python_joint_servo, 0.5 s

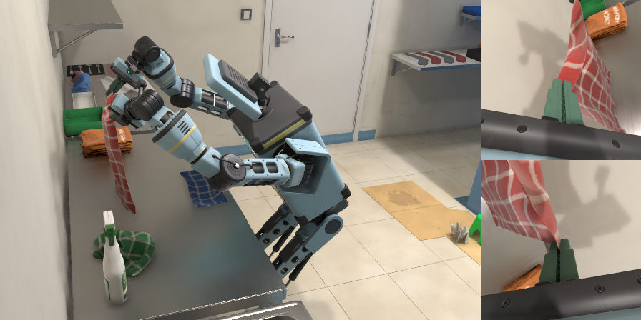R joints 139 2 -43 53 41 -106 -58, 673 -91 1290, 69 0 -73, 73 3 69, 2. L joints 134 26 -50 57 -77 77 -74, 674 128 1290, 43 -79 -44, -72 0 -69, 2. Torso joints 357. Base. Camera 737 1601 1887, -28 -84 -46, -95 30 3
right.servo_j([2.434, 0.029, -0.755, 0.925, 0.718, -1.845, -1.013])
right.gripper.move(0.002)
left.servo_j([2.331, 0.446, -0.877, 0.987, -1.344, 1.337, -1.297])
left.gripper.move(0.002)
torso.move(0.357)
base.move(0.000, 0.000, 0.000)

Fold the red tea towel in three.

right.servo_j([2.437, 0.016, -0.722, 0.921, 0.685, -1.860, -1.027])
right.gripper.move(0.000)
left.servo_j([2.334, 0.440, -0.853, 0.992, -1.367, 1.350, -1.293])
left.gripper.move(0.004)
torso.move(0.353)
